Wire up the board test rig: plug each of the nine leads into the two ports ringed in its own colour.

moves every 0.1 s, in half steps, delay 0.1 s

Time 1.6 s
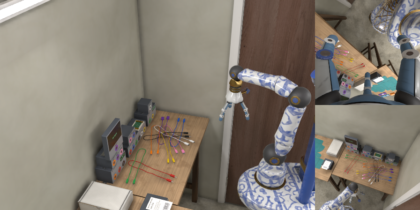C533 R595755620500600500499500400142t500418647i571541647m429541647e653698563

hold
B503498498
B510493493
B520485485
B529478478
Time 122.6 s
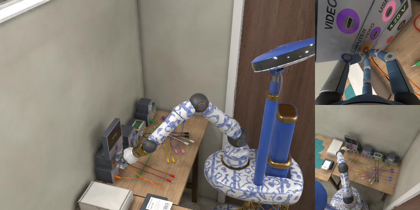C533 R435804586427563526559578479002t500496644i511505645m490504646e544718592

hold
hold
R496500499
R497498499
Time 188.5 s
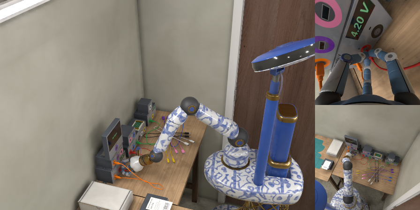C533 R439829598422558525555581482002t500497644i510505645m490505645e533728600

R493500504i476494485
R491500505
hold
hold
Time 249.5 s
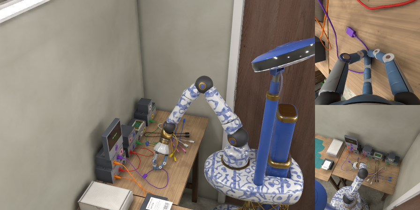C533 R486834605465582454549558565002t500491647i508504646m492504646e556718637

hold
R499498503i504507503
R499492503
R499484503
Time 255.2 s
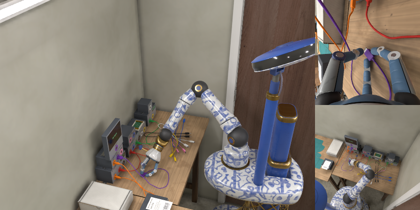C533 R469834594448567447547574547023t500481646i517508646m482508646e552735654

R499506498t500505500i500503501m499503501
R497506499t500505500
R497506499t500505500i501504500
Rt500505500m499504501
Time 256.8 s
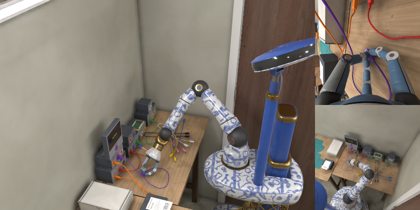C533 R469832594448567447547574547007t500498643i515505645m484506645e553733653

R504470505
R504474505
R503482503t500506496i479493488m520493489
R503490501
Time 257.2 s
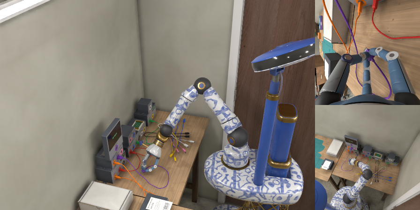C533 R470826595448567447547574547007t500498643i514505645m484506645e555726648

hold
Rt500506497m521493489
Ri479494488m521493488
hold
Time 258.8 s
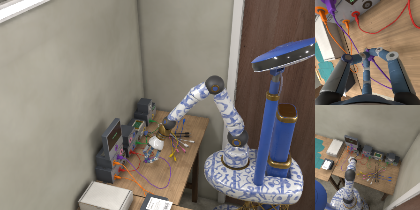C533 R474812601447583483580555522007t500498644i514506645m484506645e565704611

R482516562500552515500
R482520562500546521500t500503498m522495487e486520582
R478524570502544525500i477495487e478534608
R465526576502542533500t500503499e464552610
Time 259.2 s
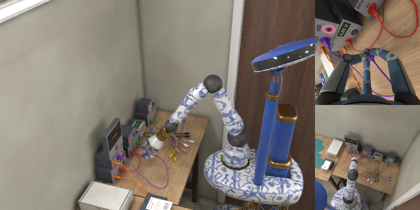C533 R470815615436577504576564493007t500497644i514506645m484506645e564706616

R459532576504536532500m522495488
R456532566503524524500
R459530551502514514500
R463524537
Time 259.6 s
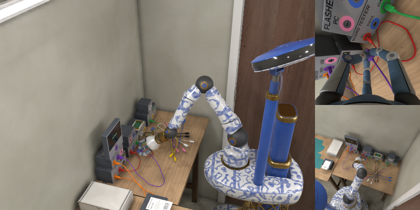C533 R461821630425563521560577479007t500498644i514506645m484506645e556717635

R470518524
R477512514
R487506506
Ri477495486m523495487
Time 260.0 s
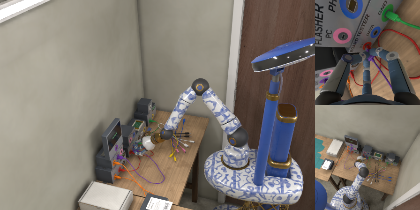C533 R456824635425562522559578479007t500498644i514506645m484506645e551723639

R498500501
Ri476496486
hold
Rt500502499
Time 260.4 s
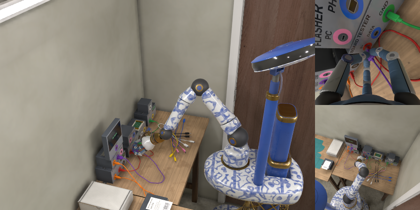C533 R455825635425562522559578479007t500498644i514506645m484507645e551723639

hold
R499502503499500503500m523495487
R493506504498500507500
R491506505
R493504504
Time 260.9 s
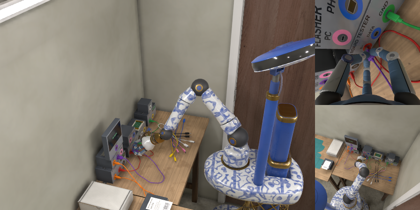C533 R455825635424561522557579478007t500498644i514506645m484507645e550725641

R498502501
R500504500
R500504500
Rm524496487
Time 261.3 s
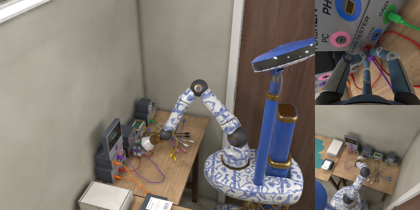C533 R454826636423560522556580478007t500498644i514506645m484507645e550726642

R500502500
hold
hold
R500500500501500502500
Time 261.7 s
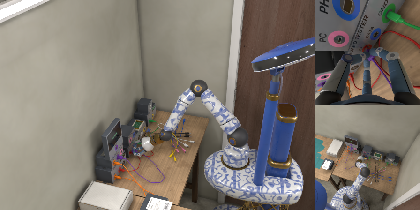C533 R454826636423560522556580478007t500498644i514506645m485507645e550726642

R500502500502500506500t500499500i481497490m518497491
R502504499505502509500i485498493m515498494
R502506499508504512500t500498501i488499495m512499496
R502508499509504516500t500498501i490500496m510500496
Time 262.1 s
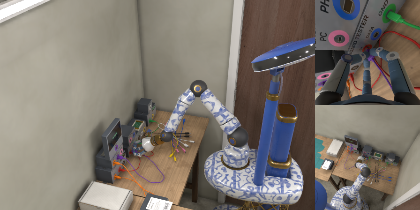C533 R454827636421557523553582480008t500497644i514506645m484507645e549728644

R502510499510504518500t500498501i491501497m508501497
R502510499511504515500i494500498m506500498
R500512500507502510500t500501500i498500500m502501500
R498512501i500501500m500501500
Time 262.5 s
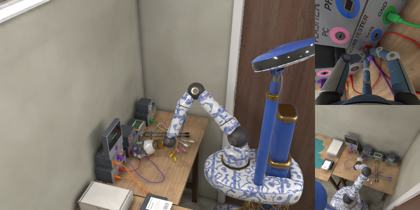C533 R454827635416546529543589484010t500495645i515505645m483506645e545733646

R498512501t500500499i501502500m499502500
R498512501t500500499i501502500m499502500
R499512503t500500499i502502500m498502500
Rt500501499i501502500
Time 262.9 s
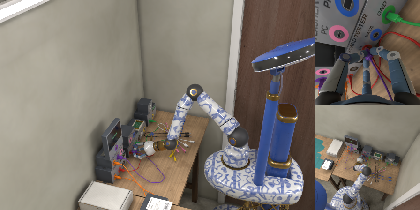C533 R454828635415543530541590486015t500491646i517506646m482507645e544735646

Rt500502498
Rt500503498i499500500m501500500
Rt500504498i498499500m502500500
Rt500505498i497498500m503499500
Rt500498501i499502501m501502501
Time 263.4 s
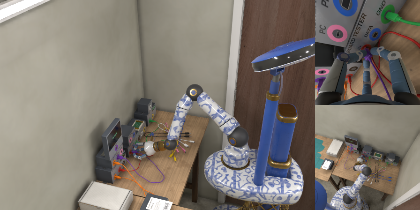C533 R454829635415543530541590486017t500490645i517507646m481508645e544735646

Rt500497501i496500501m499503501
Rt500503499i493498497m506499498
Rt500512494i486492492m515493493
Rt500518490i481489487m520489488
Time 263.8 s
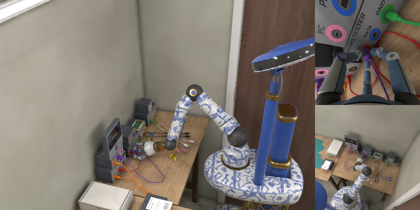C533 R454829636415543530541590486017t500487646i514508646m483509646e544736646

Ri482489488m519489489
Ri483490489
R500502500t500515492m517489490
R500500500
R500498500
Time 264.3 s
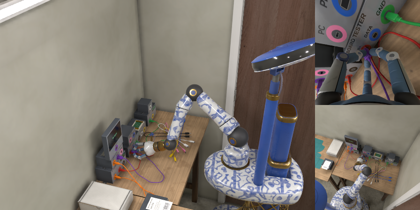C533 R454829636415543530541590486014t500489645i514506645m484509645e544736646

R500496500
hold
hold
Rt500515492i484490490m517488490
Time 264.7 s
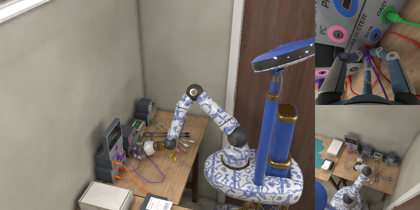C533 R454828636415543530541590486013t500489645i514506645m484509645e544735646

hold
hold
R500496500
R504492499t500515491m516487490
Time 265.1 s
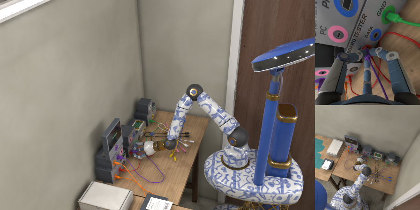C533 R454828636415544530541590486013t500489645i514505645m484509645e544735646

R511486496
R519480494
R531480490
R539480485
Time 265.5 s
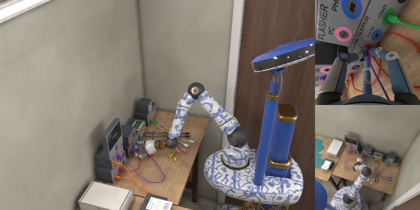C533 R457825635415544530541590486013t500489645i513505645m483508645e546732645

R540472479
R531458471499500498500
R506434458500500494500
R479414442498500488500
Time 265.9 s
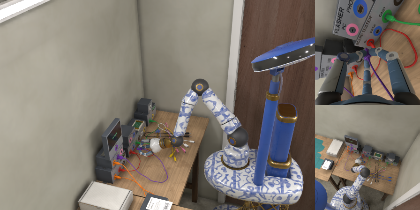C533 R464818630415544529542590485013t500489645i513505645m483508645e551725642

R466406427498498486500
R466414419498496488500
R468422412501496496500t499516491i485492491m516487490
R470430407504498505500
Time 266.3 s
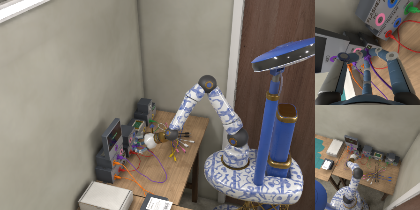C533 R457800615419551528549586485013t500489645i513505645m483508645e558711626

R476446411507498515500
R476464426508498518500
R468484451505498515500
R461500477503500510500
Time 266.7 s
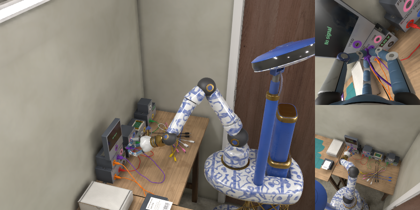C533 R452790597414542529541591490013t500489645i513505645m483507645e556710617

R467506494
R480506502
R490502503501498502500
Rt499516490i487490491
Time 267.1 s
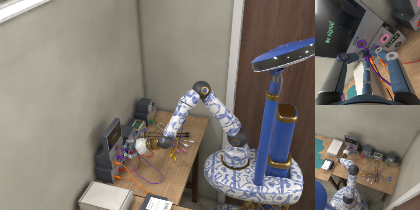C533 R446790596413540529539592491013t500489645i513505645m483507645e550714617

R498502501
R500500500
hold
hold
R494500502506500500500t499516490i487492492
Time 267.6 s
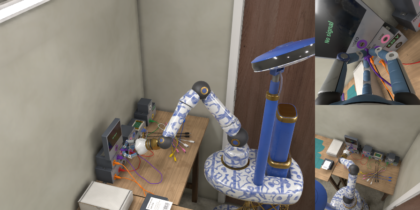C533 R445791596413539529538592491013t500490645i513504644m483507645e549715617

R487500504511498503500
R485500505514498504500t499516490
R487500506513498502500t499516490
R491500505509498501500t499516491i487493493
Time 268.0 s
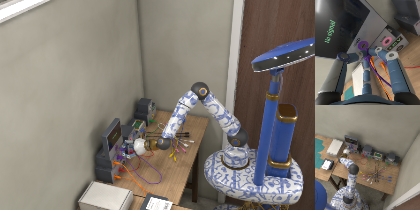C533 R443790597412536531537593498013t500490645i513504644m483507645e547716616

R494500502t499516490
R498498501503500501500t499516490
Rt499516490
R500500500500500500500t499516490
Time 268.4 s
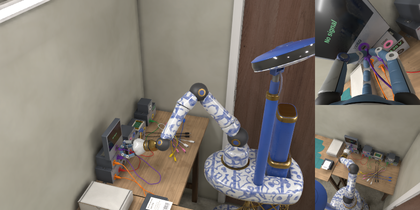C533 R442790597411534531537593502013t500490645i513504645m483507645e546717616

R501500502t499516490
Rt499516490
Rt498516490
Rt498516490
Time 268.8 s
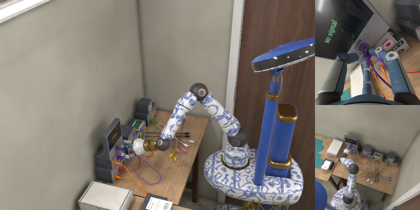C533 R442790598411534531537593502012t500490644i513505645m483507645e546717616

Rt498519488i483491490m521486487
R498500501t498520487i483490489m522485485
R496500501t498520487
R494500502t498519487
R494498502498500501500t498519487
R494498502t498519487
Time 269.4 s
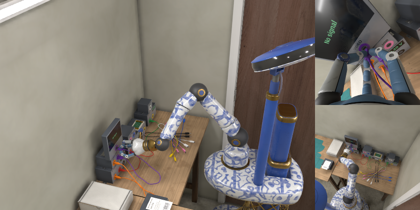C533 R441790598411534531537593502012t500491644i513505645m483507645e546717616

R495500504t498519488
R495500504t498509494i479492487m523493487
R494498502t500499502i477494485m520499489
R494500502t500496506i484497491m512501495
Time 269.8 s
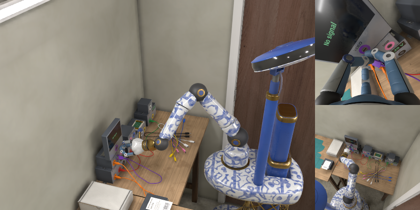C533 R440790598411534531536593501000t500510632i506497640m495495637e546718617

R494500502t500480515i506509507m492512509
Rt500485515i504508507m495510509
Rt500486514i501505505m498508506
Ri495503502m504504502
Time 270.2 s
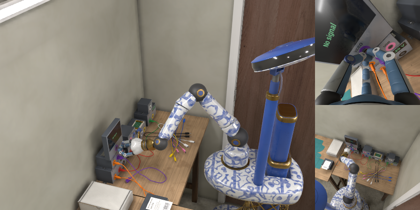C533 R439790599411534531536593501003t500503641i512502647m487503646e545718617

Rt500496503i493500499m507499499
Ri492498498m507498499
Ri492498498m507497499
Rt500499500i494499497m504499498
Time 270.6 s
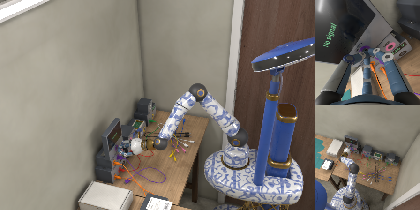C533 R439790599411534531536593501001t500498646i511503649m489505648e545718617

Rt500501499i492498496m506498496
Ri491498495
Rm507497496
R508494499502498499500t500497500i494500496m504499497
R520486496505496496500t500488501i502504498m498503498
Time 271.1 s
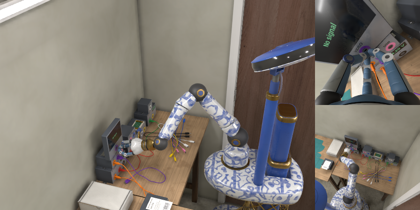C533 R439790599411534531536593502000t500498645i510503648m490505647e545718617

R534480495515490489500t500480502i509508499m491506499
R545482496526484481500t500480502i510508500m490507500
R557490501531476473500
R569500505533472466500
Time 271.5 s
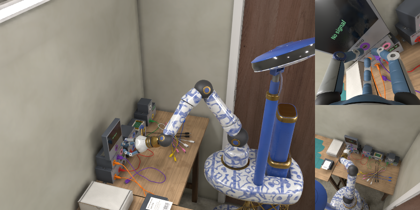C533 R447787598412539528544588517025t500479646i518510647m482510646e552712615

R579508511528468462500t500499500m499501500
R584518513520466456500i500500499
R581528512507462456500
R574536508491458459500
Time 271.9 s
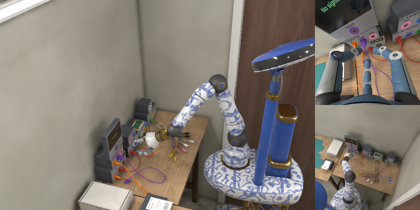C533 R463790599421559517559568544031t500477646i520512647m480512647e569702611

R552534506481464473500
R530528503476474484500e510502545
R520530504476480491500e496516587
R516524503473482496500e496524606
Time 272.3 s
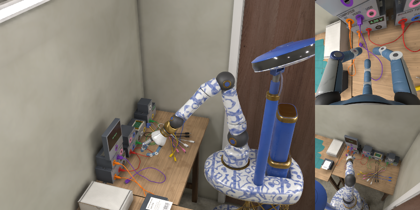C533 R473797599431572492560563549030t500477646i520511646m480512647e578700612

R511528501470482499500e488552648
R501534497464482507500e481596699
R491538499460482513500e480642716
R477542493460484521500e475688699
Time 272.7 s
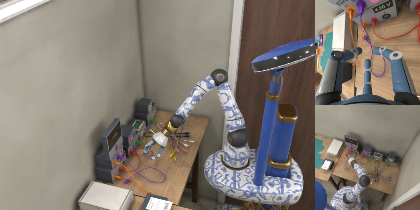C533 R475804598433566468553574542030t500477646i520511646m480512647e576710642

R466552486467486523500e469708659
R467554488478492515500
R479550492489496504500
R492536494
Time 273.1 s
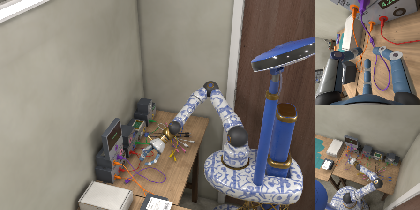C533 R469814596429550450540587530030t500477646i520511646m480512647e571746673

R496524499
R498514501
R499506498
hold
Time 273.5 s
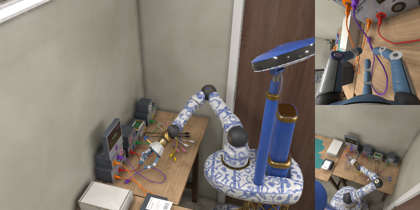C533 R468818595430550450540587529030t500477646i520511646m480512647e568753675

hold
hold
R497512499
R494524495
R492530496
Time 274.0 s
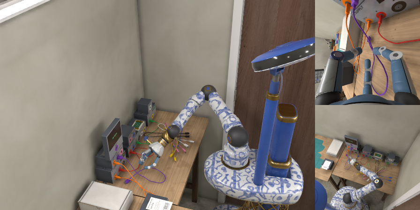C533 R468819595430550450540587529030t500477646i520511646m480512647e568754675

R492528496t500502500i498499500m502498500
R492528496t500505500i496498500m504497500
R492526494
R495516497t500505500i496498500m504498500
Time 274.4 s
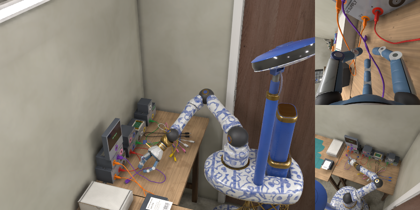C533 R466825594430550449540587529027t500479646i519511646m481510647e565761676

Rt500505500i496498500m505498500
Rt500505500i496498500m505498500
Rt500505500i496498500m505497500
Rt500505500i496498500m505497500
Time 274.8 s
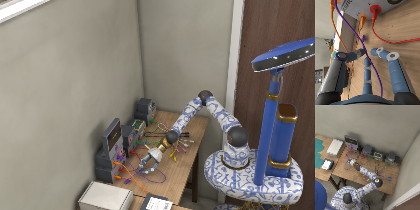C533 R466827594430550450540587529016t500485646i514508646m487508647e564764676

Rt500505500i496498500m505497500
Rt500505500i496497500m505497500
Rt500505500i496497500m505497500
Rt500505500i496497500m505497500
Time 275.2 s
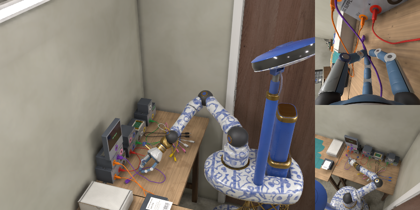C533 R466827594430550450540587529005t500490647i510506647m492505647e564763676

R500498500t500506499i496497500m506496499
R502492499t500507499i495497500m503498499
R504484501t500505498i494497499m503498498
R506472505t500504498
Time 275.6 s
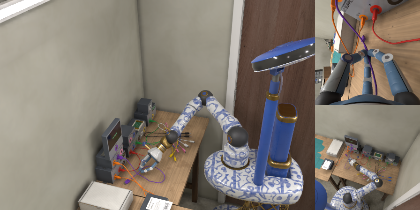C533 R466827594430550450540587529002t500492649i508504648m493505649e564763676

R506462505t500509495i492495495m511493494
R505452503t500513493i487492491m516490490
R502444499t500517491i483490488m520488487
R495440497
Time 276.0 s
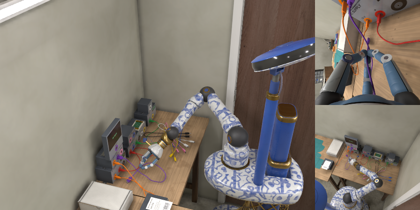C533 R467820594430550450541587529001t500492649i507504648m492505649e567755675

R492440494
R489444493
R491450492
R494462495
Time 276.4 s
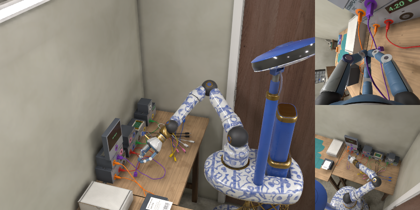C533 R466807594430550450541586530000t500492648i507504648m492505649e568741669

R497474497
R499484498
hold
hold
